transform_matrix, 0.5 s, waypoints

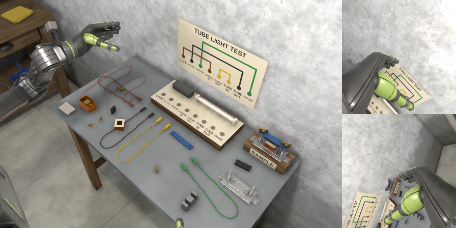R 431 -390 375, 75 66 -7, 60 -72 -35, 96, tips 15 -12 123, 21 106 124, 4 106 125, -13 107 122, -28 104 102. L 561 210 508, 86 -49 -13, -50 -86 -7, 96, tips 15 12 123, 21 -106 124, 4 -106 125, -13 -107 122, -28 -104 102. Base. Camera 228 -541 1048, 39 53 -75, 81 -59 1
right matrix: 0.282 0.597 0.751 0.431 -0.220 -0.722 0.656 -0.390 0.934 -0.350 -0.072 0.375; gripper: 0.096; thumb: 0.015 -0.012 0.123; index: 0.021 0.106 0.124; middle: 0.004 0.106 0.125; ring: -0.013 0.107 0.122; little: -0.028 0.104 0.102
left matrix: 0.081 -0.504 0.860 0.561 -0.123 -0.861 -0.493 0.210 0.989 -0.066 -0.132 0.508; gripper: 0.096; thumb: 0.015 0.012 0.123; index: 0.021 -0.106 0.124; middle: 0.004 -0.106 0.125; ring: -0.013 -0.107 0.122; little: -0.028 -0.104 0.102
base: 0.000 0.000 0.000

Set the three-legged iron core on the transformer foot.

right matrix: 0.279 0.598 0.751 0.428 -0.216 -0.723 0.656 -0.388 0.936 -0.345 -0.072 0.377
left matrix: 0.078 -0.503 0.861 0.559 -0.119 -0.862 -0.493 0.213 0.990 -0.064 -0.127 0.510
base: 0.036 -0.042 -0.031
